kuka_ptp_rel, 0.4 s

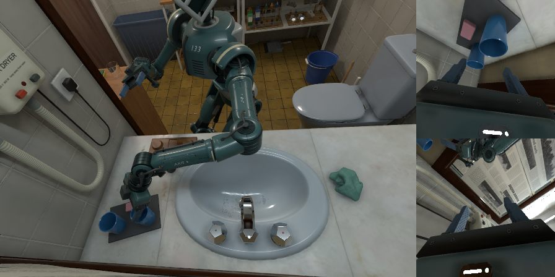R joints 42 20 -43 128 36 -34 43, 420 77 340, 45 87 19, -84 34 42, 78. L joints 95 64 -97 86 76 -54 29, 613 407 151, 60 1 -80, -2 100 0, 83. Torso joints 341. Base. Camera 399 752 787, -19 -55 -81, -85 50 -15

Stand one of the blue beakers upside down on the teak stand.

R: PTP_REL {A1 -0.72, A2 -1.71, A3 -0.56, A4 -0.65, A5 -1.46, A6 1.75, A7 -0.57}
L: PTP_REL {A1 -0.79, A2 -0.33, A3 -0.08, A4 -1.28, A5 -1.19, A6 1.61, A7 0.51}
